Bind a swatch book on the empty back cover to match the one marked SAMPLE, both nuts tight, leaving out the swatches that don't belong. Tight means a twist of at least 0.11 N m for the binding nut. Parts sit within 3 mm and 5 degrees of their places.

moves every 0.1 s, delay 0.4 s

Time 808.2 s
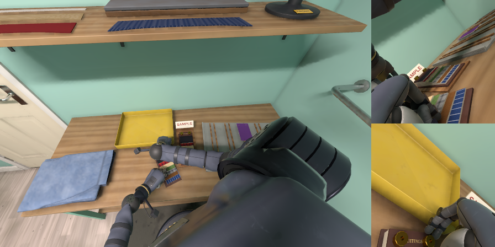C552 R463685348505600505497495600017t515531625i524563626m507563626r490540567l478539560e539626301 L469691310529586543451551430000t521456580i517450625m506456574r490460566l478462560e439630203 E458552

Rt501509497m499494498r500500497
Rt501509498i499495499m500494498r500500497l501500497
R500501502r500500497l501500497
Rr500500497
Rt501509497r500500497l500500498
Rt501510497r500500497l500500498
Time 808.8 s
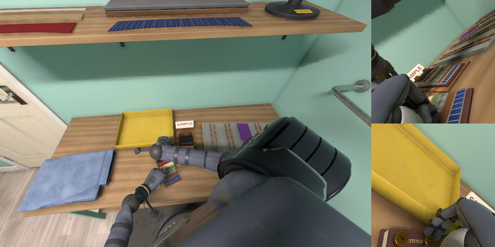C552 R463685348505600505497495600013t515533624i524560625m506562626r490540564l479539558e539626301 L469691310529586543451551430000t521456580i517450625m506456574r490460566l478462560e439630203 E458552

R500501501500502500500t501512496i499495498m500493497l500501498
R500501501500508500500t502516494i499493497m500491496r500501498 Li498491502
R500501501500514500500t502517494l500501499
R499501501500511500500t502516494i499493497m499491496r499501499l500501499 Li499494501
Rt502515495i499494498r499501499 Li499497500
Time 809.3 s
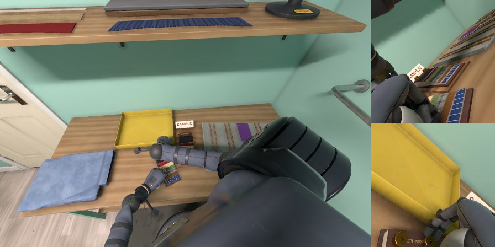C552 R463685348505600505497495600013t515533625i524560626m506562626r491540559l479539554e539626301 L469691310529586543451551430000t521456580i517450625m506456574r490460566l478462560e439630203 E458552

Rl500501499
Rr500501499 Li499498500
R500501501500501500500 Li500499500
R500501501500508500500
R500501501500514500500r500501499 Li500499500
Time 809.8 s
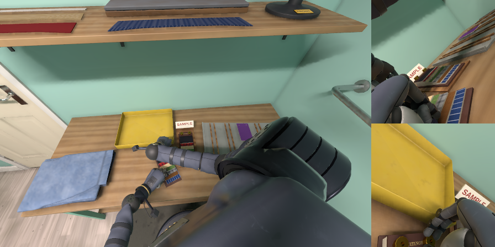C552 R463685348506600505512494599010t515535624i524558625m506562625r490541557l479541552e535627299 L470691310529586543451551430000t521456580i516447626m506456574r490460566l478462560e439630203 E458552

R500501501500510500500
hold
hold
hold
R500501501499508500500
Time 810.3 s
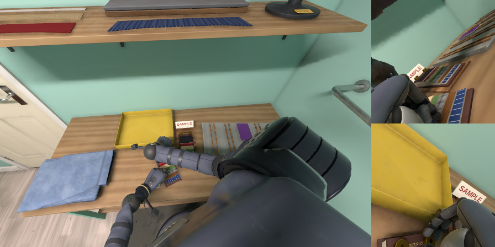C552 R463685348506600504522494597008t516536624i524558624m506561625r490542556l479541551e531627297 L469691310529586543451551430000t521456580i517449625m506456574r490460566l478462560e439630203 E458552

R500501501499515500500t501518494i498493498m500489496l500501500
R499501501500511500500t502519493i498493498m500489496 Li499500500
Rt502517494i498494498m499489496 Li500500499
R500501501500501500500t503514495i498495498m499490495 Li500501499
Li500500499
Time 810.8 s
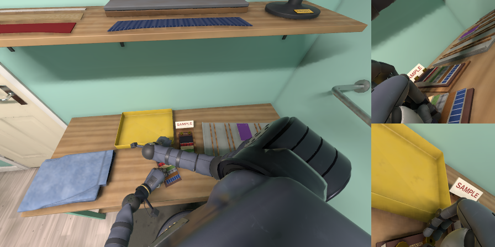C552 R463685348506600504529495596008t515536624i524557624m506561625r490543556l479541551e529627297 L469691310529586543451551430000t521456580i517449625m506456574r490460566l478462560e439630203 E458552

R501501501500502500500t504520493i498492497m500487494 Li500501499
R501501500500508500500t505524491i498490497m500486494
R500501500499513499500t505525490i498490496m500485493e485498501
R500501501499511499500
hold
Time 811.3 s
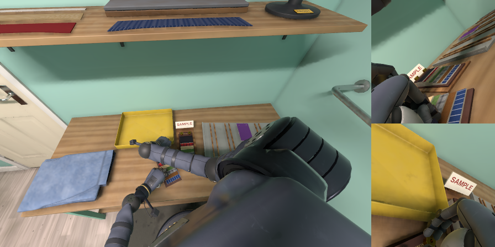C552 R463685348507600503538495592010t514535624i524558625m506562626r490543556l478542551e525627296 L469691310529586543451552430000t521456580i517450625m506456574r490460566l478462560e439630203 E458552

R501501500t507524490
Li500499500
R501501500500500500500t506519493i498493498m499487495
Rt502506498i499498499m499495498
Rt500499500i500501500m500501500
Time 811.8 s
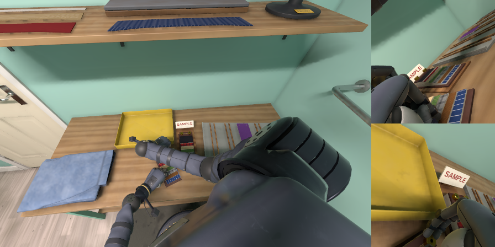C552 R463685348508600502551495586009t512535624i524557624m507563626r490543556l478542551e521627296 L470691310529586543451551430000t521456580i517450625m506456574r490460566l478462560e439630203 E458552

Rt500498500i500502500m500502500
Rt500497500i500503500m501503500
Rt500496500i500503500m500504500 Li499499500
Rt501493500i499506500m500504499r500499504l501498503 Li499497501
Rt502494500i499506500m499502499r500498505l500498504 Li499498501
Rr500499506l500499504 Li500499500
Rr500499506l500499505 Li500502499
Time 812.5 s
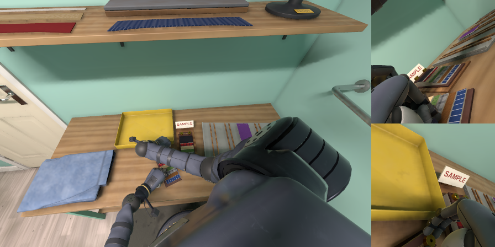C552 R463685348508600502551495586015t512533624i525561625m507566626r490543556l478542551e521627296 L470691310529586542451551429000t521456580i517451625m506456574r490460566l478462560e439630203 E458552

Rr500500502l500500502
Rt501499501r500500502l500500502 Li501507498
Rr500500502l501500501
Rt501500500l501499502
Rm500499500 Li501504499
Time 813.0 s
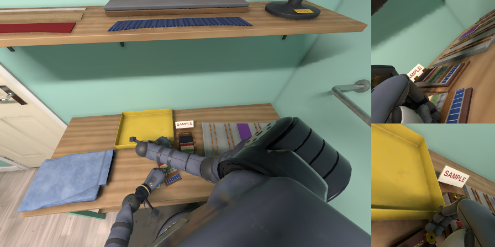C552 R463685348508600502551495586027t514526624i524568625m506569625r490541563l478540556e521627296 L470691310529586543451551430000t521456580i517449625m506456575r490460566l478462560e439630203 E458552

hold
Rm500499500 Li500499500
hold
R500499501t500495500i500505500m500504499 L500504500
R500494502m500505499 L499500498i499500500
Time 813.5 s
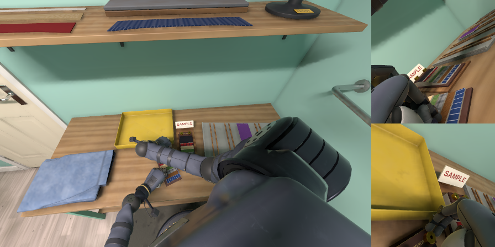C552 R463685348508600502551495586028t515525624i524568625m506569626r490540566l479539559e521627296 L469691310528586543451551429000t521456580i517453624m506456574r490460566l478462560e439630203 E458552

R501488502m500504500 L498493496
R502478501t500495500i500505500m500505500 L496483494i499498501
R504471499 L493475492
R511470496503496500500t500489500i500510500m500510500 L488467487i500499500
R521474495506492499500 L481463484
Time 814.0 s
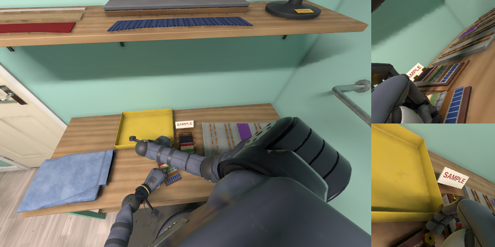C552 R463683348508600502551495586036t515521624i524572625m506573625r490540566l479539559e521627295 L469691309528586542451550429000t521456580i517453624m506456574r490460566l478462560e438630202 E458552

R531480493508489499500 L472467480503497498500
R536484492510486499500e556497500 L465475478507494496500i500501500
R539486491511485499500e561492501 L461481476508493495500i500502500
R539486490511485499500e562487501 L459483476508493495500i500501500
R539487490511485499500e561483502 L459484477507493496500i500499500
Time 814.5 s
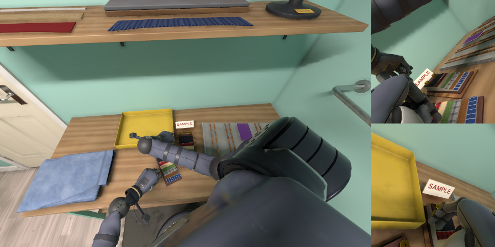C552 R470669347507599508544489589058t515511624i524583625m506583625r490540566l479539559e530628296 L462675303528586543451551429000t521456580i517453624m506456574r490460566l478462560e429629192 E458552

R539487491511485499500 L462486480507493497500
R539487492511485499500 L472490485505495497500
R539486492511485499500 L482494490503497498500
R538487492511485498500 L491497496i500498501
R535488492510486499500 L497499499501499500500
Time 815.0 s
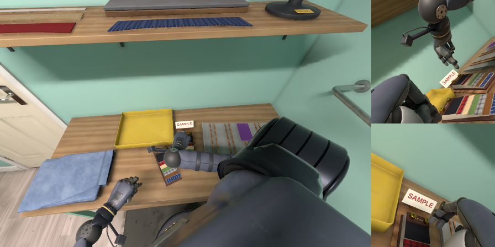C552 R490661343504595529518470594060t515509624i524584625m506584625r490540566l479539559e561623296 L441665291528577557464563431000t521456580i517454624m506456574r490460566l478462560e425624174 E458552

R526491494507489499500e530463512
R516494496505493499500
R507497499
hold
R500500500
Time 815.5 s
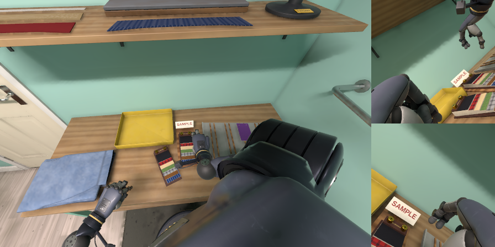C552 R509654339495588547493453588060t515509624i524584625m506584625r490540566l479539559e589603299 L435662288527574561469567433000t521456580i518453624m506456574r490460566l478462560e426623169 E458552

hold
hold
hold
hold
R501499499
hold
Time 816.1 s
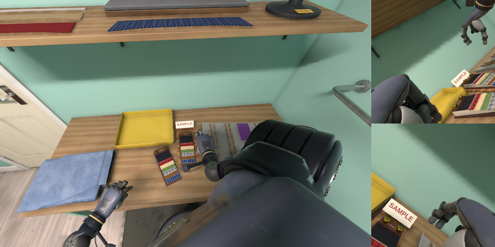C552 R512653339494587550489450586060t515509624i524584625m506584625r490540566l479539559e594597302 L435662288527574562469567433000t521456580i518452625m506456574r490460566l478462560e427623169 E458552

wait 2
Lt500500502i499497501
Lt499502518i498483504
Lt496519538i497462503
Lt495542540i498456500
Lt495552523i499460495l501499500
Lt498536506
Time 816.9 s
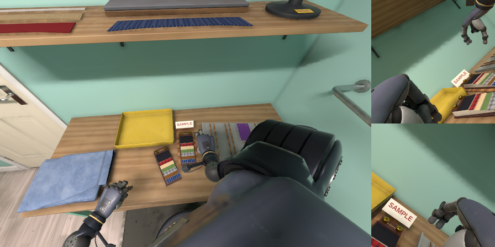C552 R512652339494587550489450586060t515509624i524584625m506584625r490540566l479539559e594596302 L435662288527574562469567433000t521456581i517452625m506456574r490460566l478462560e427623169 E458552

Lt499518498i500486496
Lt500507499
hold
Lt500502500
hold
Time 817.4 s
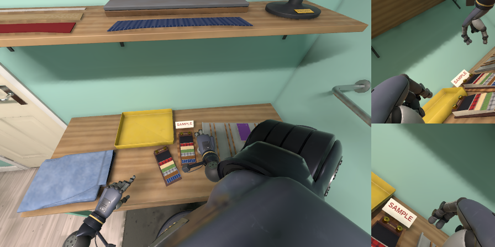C552 R512652339494587550489450586060t515509624i524584625m506584625r490540566l479539559e594596302 L435662288527574562469567433061t516505624i515402626m506456574r490460566l478461560e427623169 E458552

hold
L504501502500501502500
L509503504499503505500
L517506506498505509500
L523508508498507512500
L528508510498508514500
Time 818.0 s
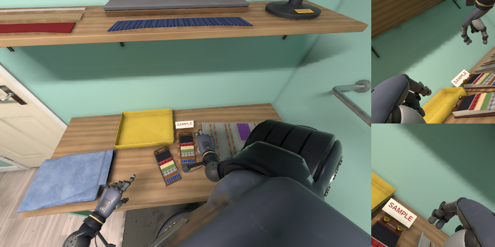C552 R512652339494587550489450586060t515509624i524584625m506584625r490540566l479539559e594596302 L435662288527574561469567433070t515513623i515399625m506456574r490460566l479461560e427623169 E458552

L529508511497508516500
L530509510497508516500
L529509510497509515500
L529510510497509515500
L529510511497508516500
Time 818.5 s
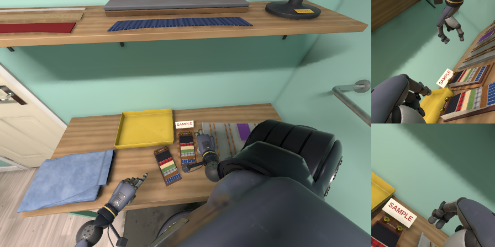C552 R512652339494587550489450586060t515509624i524584625m506584625r490540566l479539559e594596302 L446666292518581556449556435070t515512623i515399625m506456574r490460566l479461560e424624173 E458552

L530510510497508516500
L530509510497508516500
L529510509498509516500
L526510509498509515500
L522510508497508514500
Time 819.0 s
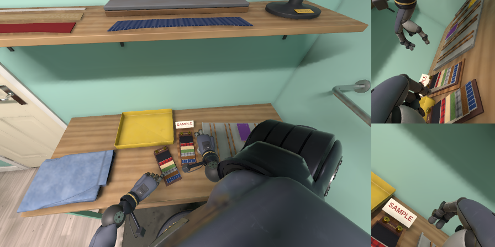C552 R512652339494587550489450586060t515509624i524584625m506584625r490540566l479539559e594596302 L461672297501586550426535443070t515512623i515399625m506456574r490460566l479461560e427627183 E458552

L518511508498506512500
L515518509499503507500e517502514
L513524509e514501513
L508523507e508500511
L503518505e503500508
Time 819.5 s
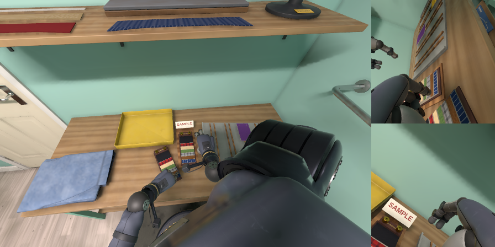C552 R512652339494587550489450586060t515509624i524584625m506584625r490540566l479539559e594596302 L474677302485587547412509454070t515512623i515399625m506456574r490460566l479461560e438630194 E458552

L501510503
hold
hold
hold
L501504501
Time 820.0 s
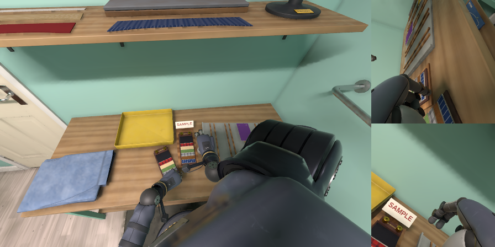C552 R512653339494587550489450586060t515509624i524584625m506584625r490540566l479539559e594596302 L478688306482587547411506455070t515512623i515399625m506456574r490460566l479461560e444631200 E458552

L501509502
L501511502500501501500
L500510501t500495501i501500500
L499506500500500500500t500492502i501505501m500500499l500500499
L498502499t500496501i500501500m500501500
Lt500497501
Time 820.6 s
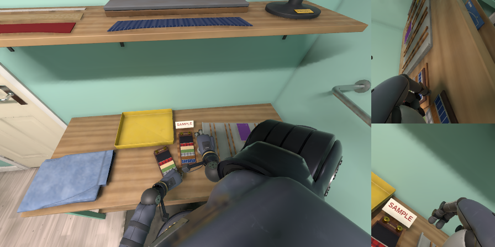C552 R512653339494587550489450586060t515509624i524584625m506584625r490540566l479539559e594596302 L479690307482587547411506455070t515512623i515399625m506456574r490460566l479461560e444631201 E458552

L498500498t500493502i500502501m500500498r500500499l501500499
L498500499m500500497r500500497l501500498
Lt500495501i500504501m500500497l501500497
L499501500t501497501m500500497r500500497
Li500506501r500499498
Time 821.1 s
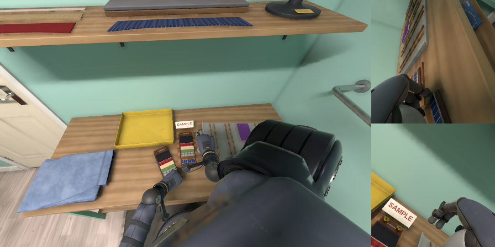C552 R512653339494587550489450586060t515509624i524584625m506584625r490540566l479539559e594596302 L479693307482586547410505456062t515507624i515403626m506457574r490460566l478461559e443631202 E458552

hold
R499500500
Lt501496501
L499500499i501506502
hold
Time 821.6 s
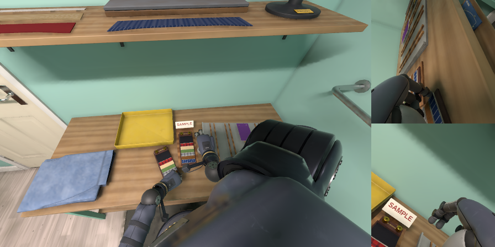C552 R512653339494587550489450586060t515509624i524584625m506584625r490540566l479539559e594596302 L478693306482586547410505456060t514505625i515402626m506457570r490460562l479461556e443631202 E458552

hold
Li500507501
hold
hold
hold
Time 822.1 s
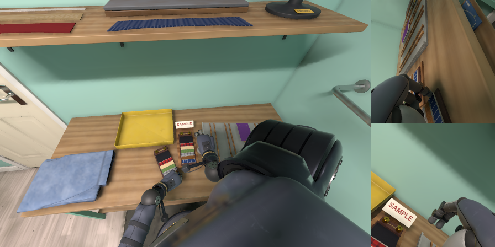C552 R512653339494587550489450586060t515509624i524584625m506584625r490540566l479539559e594597302 L478693306482586547410505456060t515504625i515402626m506457570r490459562l479461556e443631202 E458552

hold
hold
hold
hold
Li501507502
hold
Lt500497500
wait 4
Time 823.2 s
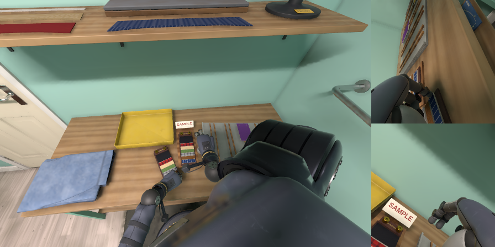C552 R512653339494587550489450586060t515509624i524584625m506584625r490540566l479539559e594597302 L478693306482586547410505456059t515504625i515403626m506457570r490459562l479461556e443631202 E458552

hold
hold
hold
hold
hold
Lt501497501
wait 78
L500501501i501506501
L501501501t500499500i500502500
L501501501t500501500i500499500
L501502501t500501500i500497499
L500502501499500501500t500501500i500496499
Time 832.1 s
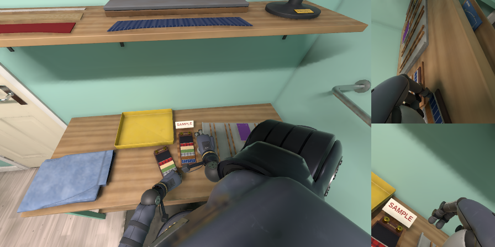C552 R512653339494587550489450586060t515509624i524584625m506584625r490540566l479539559e594597302 L478692306482586547410506456059t514504625i515404626m506457570r490459562l479461556e443631202 E458552

L500502501499500502500
hold
hold
Li501499500
Lt501500500i501497499m500500505r500501504l500500503
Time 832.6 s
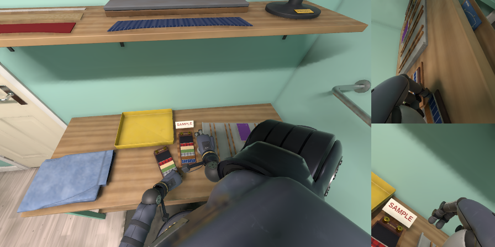C552 R512653339494587550489450586060t515509624i524584625m506584625r490540566l479539559e594597302 L479693307482587546410505456063t514507624i514403626m506457570r490459562l479461556e443631202 E458552

Lt501494502i501503501m500500504
Lt501486503i500511502m500499500r500499500l500499500
L499500500t501478503i500519503m500500497r500500497l500500497
Lt501473503i501525502m500500497r500500497l501500497
Lm500500497r500500497l501499498
Lt502476502m500500497r500500497l501499498
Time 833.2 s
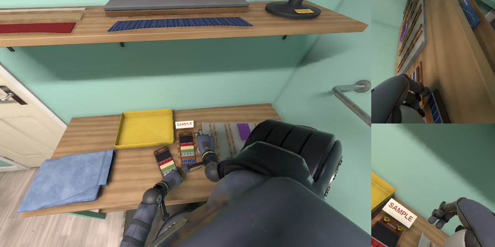C552 R512653339494587550489450586060t515509624i524584625m506584625r490540566l479539559e594597302 L479693307481587546410503456063t514507624i515402626m506457573r490460565l479461558e444631203 E458552

Lt503484502i501514502m500500497l500500498
Lt503489500i502509500m500500497r500499497l500500498
L499505499t503488500i502511500m500500497
Lt503486500i502512500m500499498l500499498
Lt503485501i502514501m500499498r500499499
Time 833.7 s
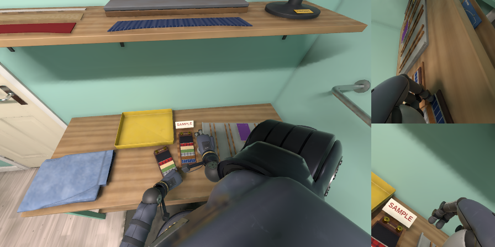C552 R512653339494587550489450586060t515509624i524584625m506584625r490540566l479539559e594597302 L478692307481586547410504456044t512494627i514414628m506456568r490459561l479459555e444631203 E458552

Lt503483501i502515501r500499499l500499499
Rt500505500i500495500m500496500 Li502516500r499499499
R495501501498502500500t500506500m500495500 L499505498m500500499r499499499
R490502502496505501500t500506500i500495500m500495500 L499505496l500500499
R481503503494509501500t500505500i500495500m500495500 L499505494r500499499
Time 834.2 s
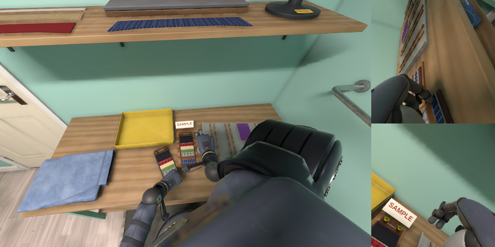C552 R512653339494587550489450586060t515509624i524584625m506584625r490540566l479539559e594597302 L478692307481586547410504456045t512494626i514413628m506455564r490458558l478459552e444631203 E458552

R474505504492513501500t500504500i500495500m500495500 L499505492
R468505504490515501500t500504500 L500505489
R467505503490515501500t500506500i499497500m500497500 L500504486
R468505503489515501500t500501500i499500500m500499500e449532495 L500504486
R469506503489515501500t500506499i499497499m500496499e448527498 L500504488
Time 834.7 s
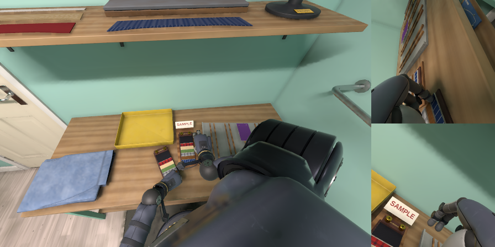C552 R508654339497589545496454589047t515516624i524578625m506578625r490540566l479539559e589603299 L478692306480586547411504456044t511493627i513412628m507455563r490457556l478458551e444631201 E458552

R468506504490515501500t500498500i500501500m500501500e446522498 L500504490
R468506504490515501500e445518496 L500504492
R470506504489515501500e445515491 L500504493
R472507503489515501500t500503500i500497500m500496500e447512487
R476508503490514501500t500505500i500496500e453507490
